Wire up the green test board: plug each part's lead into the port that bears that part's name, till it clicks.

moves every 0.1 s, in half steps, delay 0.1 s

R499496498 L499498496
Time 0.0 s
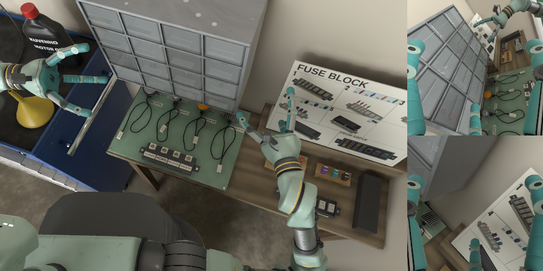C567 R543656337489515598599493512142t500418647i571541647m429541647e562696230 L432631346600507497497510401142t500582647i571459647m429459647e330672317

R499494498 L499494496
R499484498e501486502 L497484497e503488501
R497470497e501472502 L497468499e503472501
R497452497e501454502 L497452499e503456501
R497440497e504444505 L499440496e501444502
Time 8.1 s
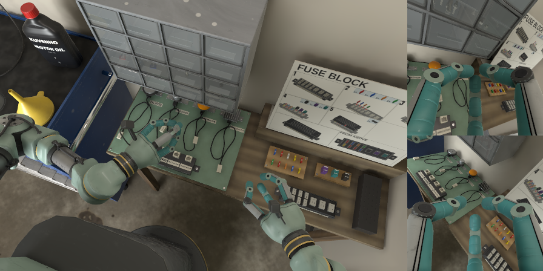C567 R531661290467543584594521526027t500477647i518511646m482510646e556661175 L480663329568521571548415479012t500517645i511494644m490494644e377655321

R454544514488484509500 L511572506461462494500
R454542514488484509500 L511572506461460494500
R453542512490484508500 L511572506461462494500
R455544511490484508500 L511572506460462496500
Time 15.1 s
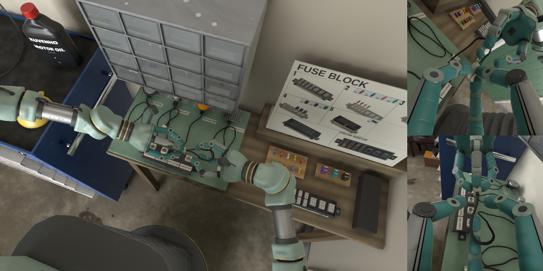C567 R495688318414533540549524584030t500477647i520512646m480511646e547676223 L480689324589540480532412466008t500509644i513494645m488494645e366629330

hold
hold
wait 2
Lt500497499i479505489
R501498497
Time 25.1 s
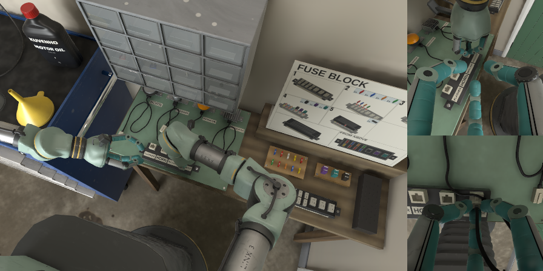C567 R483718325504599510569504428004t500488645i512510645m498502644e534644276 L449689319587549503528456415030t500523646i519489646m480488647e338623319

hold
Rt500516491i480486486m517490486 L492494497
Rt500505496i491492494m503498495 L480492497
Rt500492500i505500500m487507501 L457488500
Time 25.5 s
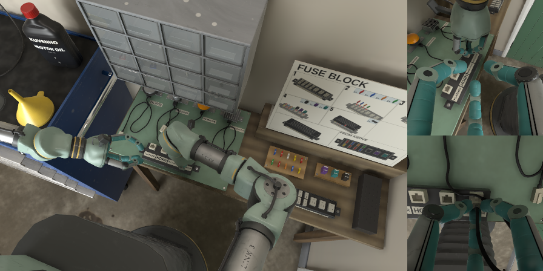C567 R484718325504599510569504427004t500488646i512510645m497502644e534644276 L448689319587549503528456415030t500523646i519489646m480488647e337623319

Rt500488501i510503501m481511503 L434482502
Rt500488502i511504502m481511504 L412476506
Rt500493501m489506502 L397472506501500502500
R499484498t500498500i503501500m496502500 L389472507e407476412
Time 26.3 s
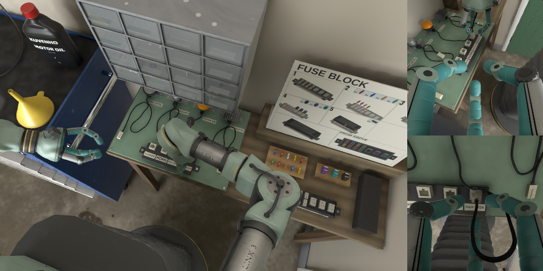C567 R483711325505599510569504427034t500475646i522512646m478512646e536641276 L417682321586550504529457414030t500523646i519489646m480488647e313616296

R488404509510518503500t500505500i496498500 L458486502
R474430517519530505500t500502499i498499499 L478490500
R464458523524542508500t500508497i489494496m510494496e481484518
R453484527532552509500t500502499i497499499m503499499e470488522
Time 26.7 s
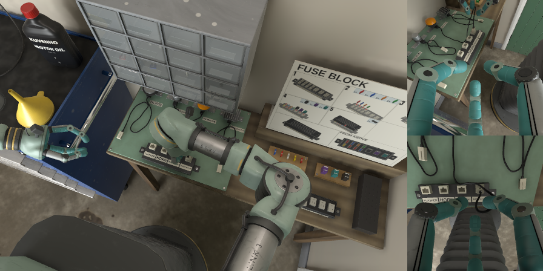C567 R481696327504598517560511420025t500480646i518510646m482510646e537632279 L410680322587550503528457414030t500523646i519489646m480488647e307614288

R448498531536560510500t500507498i491495496m509495496e457480532
R445504535538562509500t500496502i504502502m496502502e446478536
R443508535539564511500e434476541
R443508535539564511500e422474543
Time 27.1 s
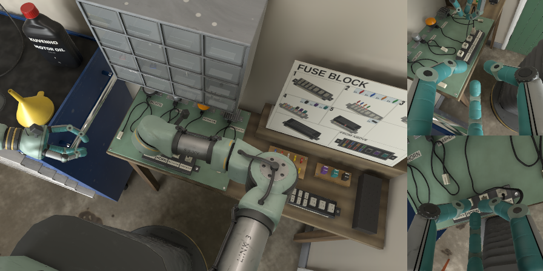C567 R472696334508594535529531409015t500483645i513508644m487508644e532629283 L410680322587550503528457414030t500523646i519489646m480488647e307614288

R445508535539564511500e410474544
R445506535540564510500e396472543
R445508535539562511500e379470541
R447514536538558509500e376474534
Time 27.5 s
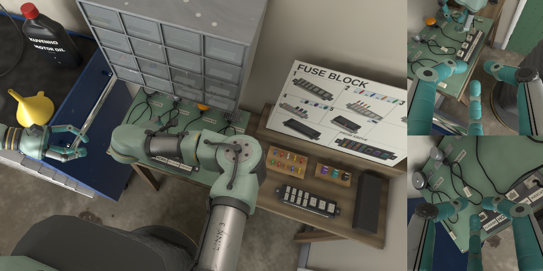C567 R463697341519584550493552415023t500480647i517509646m483510646e517625291 L410680322587550503528457414030t500523646i519489646m480488647e307614288

R455522533533552508500e380490523
R469542530526542507500e403516510
R482558526517530506500e425540500
R497572520e452554493
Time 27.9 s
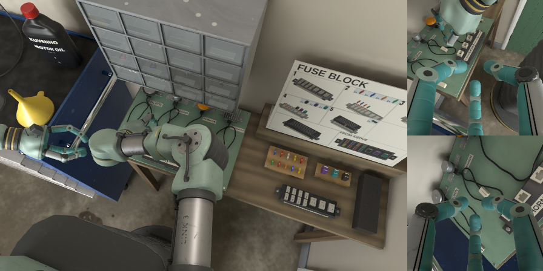C567 R455702347532575558467566432023t500480647i517510646m483510646e497622295 L410680322587550503528457414030t500523646i519489646m480488647e307615288

R504574516e468556489 L504496499
R508560510e481546490
R506542504503500501500
R503520501
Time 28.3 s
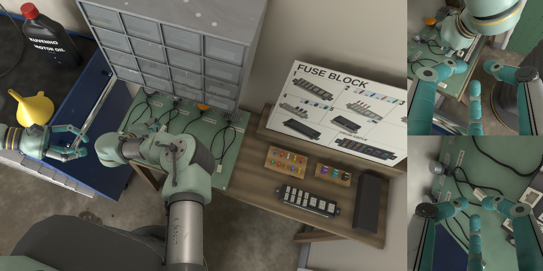C567 R456714350534575558464567435023t500480647i517510646m483510646e490630294 L410680322586550503528457414030t500523646i519489646m480488647e307615288

hold
R502498499500500500500
hold
hold
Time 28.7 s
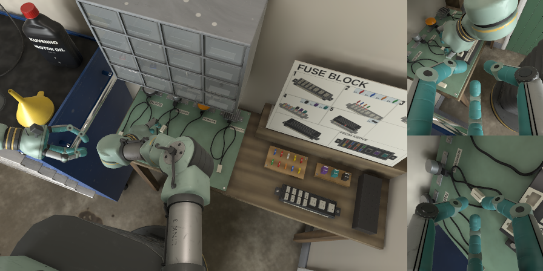C567 R456716351533574558463567436023t500480647i517510646m483510646e490633294 L410680322587550503528457414030t500523646i519489646m480488647e307615288

R505502502
R508510510
R512522521
R515530528
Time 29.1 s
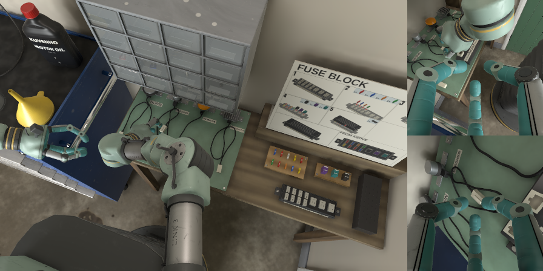C567 R457718352534574558463567435023t500480647i517510646m483510646e490633293 L410680322587550503528457414030t500523646i519489646m480488647e307615288

R515532526501498502500
R512528521
R511522511
R506514504t500504500i497499500m503499500
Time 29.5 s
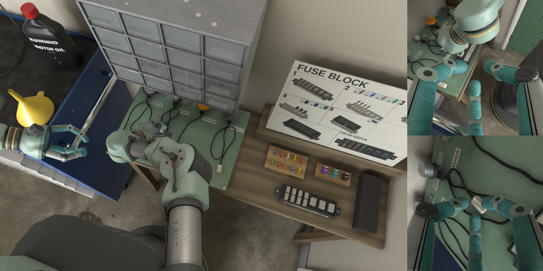C567 R459723357533574558463567435023t500480647i517510646m483510646e489639292 L410680322587550503528457414030t500523646i519489646m480488647e307615288

R504510499t500505500i497498500m503498500
R502508499t500505500i496498500m504498500
R501506497t500504500i496498500m504498500
Rt500502499i498499499m502499499
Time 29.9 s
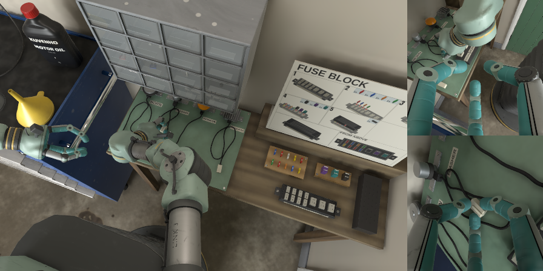C567 R459726357533574558463567435015t500485647i515507646m485507646e489641291 L410680322587550503528457414030t500523646i519489646m480488647e307615288

Rt500507497i491496496m509496496
Rt500511494i484493491m515493491
Rt500513493i481491489m519491489
hold
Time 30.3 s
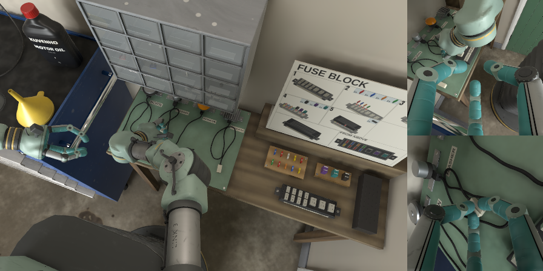C567 R459726357533574558463567435008t500492644i513505646m487504645e488642291 L410680322587550503528457414030t500523646i519489646m480488647e307615288

hold
Rt500508496
R501492497
R500484496
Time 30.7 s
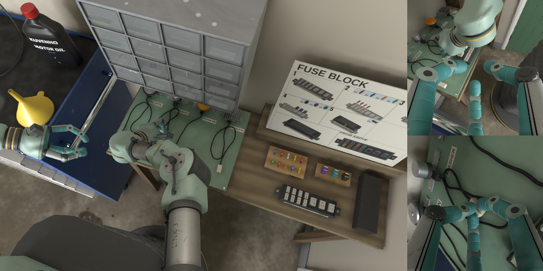C567 R459726357533574558463567435006t500493643i513505645m487504645e488642291 L410680322587550503528457414030t500523646i519489646m480488647e307615288

R499466492
R495446487t500507496m517494491
R495430481497494499500i483493490
R496426478493484498500t500506497i483493491
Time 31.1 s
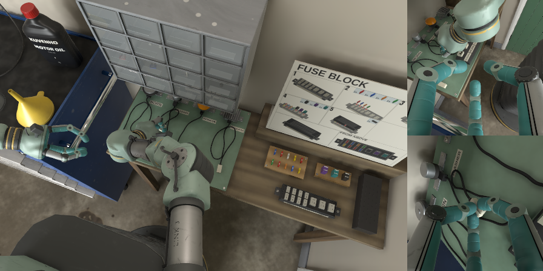C567 R459720356532574559463567435006t500493643i513505645m487504645e490638292 L410680322587550503528457414030t500523646i519489646m480488647e307615288

R502432473488470498500m516494492 L506498498
R506442472484456498500i484493491m516495492 L513498499502502499500
R512454470481444497500t500505497i484494491m515495492 L525500503506506498500
R514462469481434497500i486494492m514496492e584446495 L540502508507510495500
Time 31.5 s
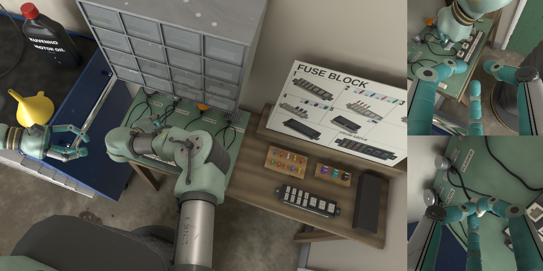C567 R458710352523578558477563425006t500493643i513505646m487504645e498627294 L411680322587550503528457414030t500523646i519489646m480488647e308615289

R515466468483430500500t500504498i487495493m513496493e590448488 L555506515510516492500
R515466468486428501500m513496494 L569508518511520489500e546544557
R517466467489428504500 L577510521513522489500e552556557
R517466466494426507500t500504498 L580510522513522489500e554568550
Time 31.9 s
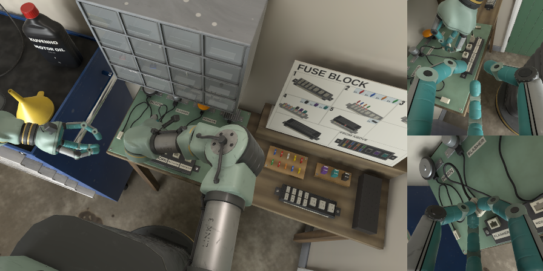C567 R460704347500583555511555417007t500493644i513505646m487504645e513617293 L420682325589545497517461410030t500523646i519489646m480488647e313618296

R517466466500426511500i488496494m512497494 L580508522512522487500e560568549
R516466464507428512500t500503498 L582508522512522487500e562572544
R516466464513430516500i489496494m511497494e591496453 L582510522512522487500e568572542
R516466464518432519500i489496495m511497495e591512447 L582510522515522488500e571578534
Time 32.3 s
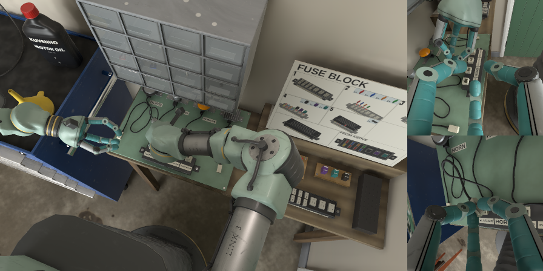C567 R462699342472582550542557429007t500492644i513505646m487504645e529611287 L434684329591539488502467406030t500523646i519489646m480488647e322630304

R517468466523436521500e587522442 L577510521513522489500e572584525
R517468466530438522500t500505497i487495493m513496493e575520445 L569506518513520490500e570586515
R516468464537442524500 L555506515510516492500e562578506
R514468464543446526500 L538502509507510495500e549562500
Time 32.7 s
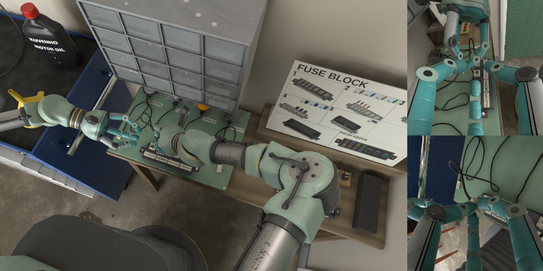C567 R464693336445571545556571457007t500493643i513505646m487504645e544614277 L447685333592534479487474404030t500523646i519489646m480488647e334643309

R513472463544452526500i485494492m514495492 L523502504503506497500e533540498
R512474465544460526500t500506497m515495492
R511478472538468521500i484493491 L504498500
R507482480530478516500
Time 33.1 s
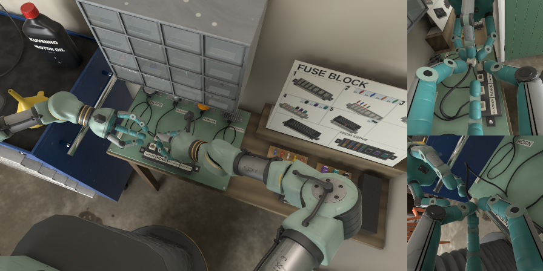C567 R465688330424550542552585493006t500493643i513505646m487503645e554618269 L451686334591533476483476404030t500523646i519489646m480488647e340651308

R504490488519486510500
R502494493
R499496496503496503500t500505498i485494492
Rt500504498m514496493
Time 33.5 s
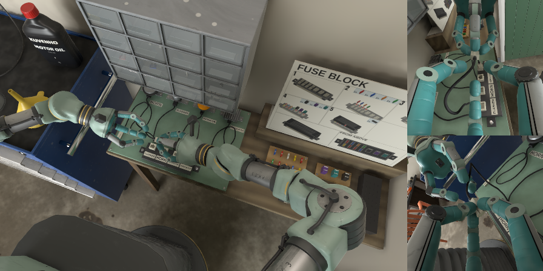C567 R466686329418541541547588507006t500493643i513505646m487503645e556622265 L451686334591533476483476404030t500523646i519489646m480488647e340651309

Ri486494492
Ri487495493m513497494
Rt500503498i488495494m512497494 L505498496499500498500
L512500493499502496500e519530493
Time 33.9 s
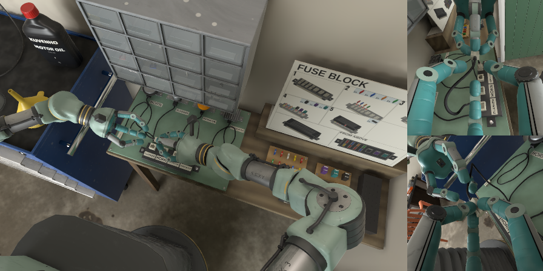C567 R466686329418540540547588507006t500493643i513505646m487503645e556622265 L451686334591533476483476404030t500523646i519489646m480488647e340651309

L524506491497504493500e533554485
L536510488496506489500e552580473
Rt500504498i487495493m513497494 L540512487496504489500e556578474
L538508487e550558480
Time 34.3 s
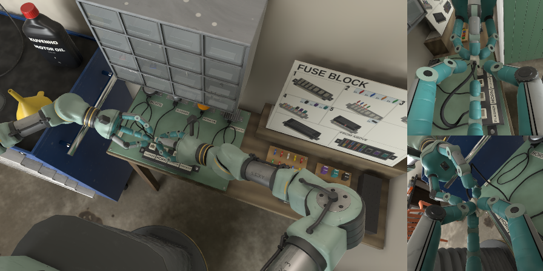C567 R466686329418540540547588507007t500493643i513505646m487503645e556622265 L455687333592528473480475405030t500523646i519489646m480488647e344658306

Rm514496493 L528506489499500496500t500496500i496502500m505503500
L519502493
L510502494t500496500i496502500m505503500
Rm513497493 Lt500496500i496502500m505503500
